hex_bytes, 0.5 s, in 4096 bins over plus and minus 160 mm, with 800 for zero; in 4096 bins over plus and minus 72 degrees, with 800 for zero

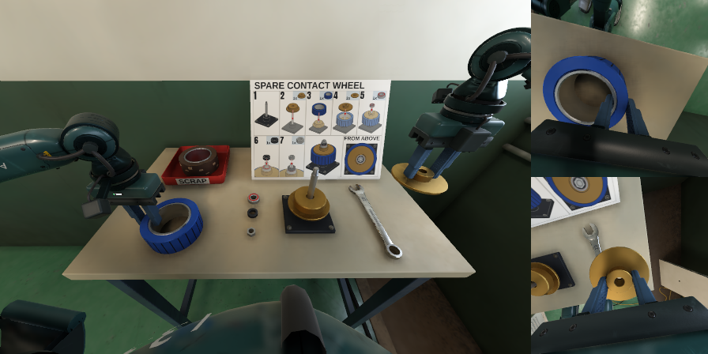R 340 238 301, 0 100 0, 100 0 0, 42. L -269 338 251, 0 100 -1, -100 0 0, 23. Base. Head 8 40. Camera 382, 0 64 77, 100 0 0

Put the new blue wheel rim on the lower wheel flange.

800800800800800800B667FA7FB4C6800800800FF3800800800800800
